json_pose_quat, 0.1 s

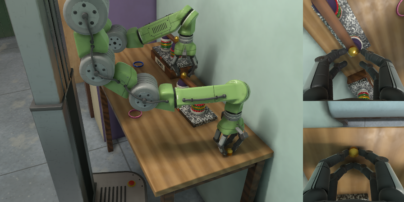R 531 -196 816, 0 0 -100, -95 -32 0, 18, tips 18 -16 147, 18 18 147, -18 5 142, -18 -6 143. L 418 163 946, 0 0 -100, -97 23 0, 32, tips 18 24 147, 18 -24 147, -18 -24 146, -18 24 147. Base. Camera 202 -999 1617, 5 82 -58, 100 -7 -2
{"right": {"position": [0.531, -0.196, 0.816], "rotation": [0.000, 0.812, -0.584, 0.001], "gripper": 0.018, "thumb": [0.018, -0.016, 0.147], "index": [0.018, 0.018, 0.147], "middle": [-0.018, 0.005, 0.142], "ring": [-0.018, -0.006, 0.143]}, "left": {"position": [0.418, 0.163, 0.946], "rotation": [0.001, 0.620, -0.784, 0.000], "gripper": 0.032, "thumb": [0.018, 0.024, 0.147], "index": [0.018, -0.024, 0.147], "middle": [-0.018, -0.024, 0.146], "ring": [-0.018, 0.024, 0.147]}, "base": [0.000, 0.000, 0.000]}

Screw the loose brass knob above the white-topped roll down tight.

{"right": {"gripper": 0.003, "thumb": [0.018, 0.002, 0.139], "index": [0.018, -0.008, 0.135], "middle": [-0.018, -0.007, 0.136], "ring": [-0.018, 0.006, 0.137]}, "left": {"rotation": [0.001, 0.619, -0.786, 0.000], "gripper": 0.019, "thumb": [0.018, 0.014, 0.147], "index": [0.018, -0.016, 0.147], "middle": [-0.018, -0.016, 0.147], "ring": [-0.018, 0.015, 0.147]}}
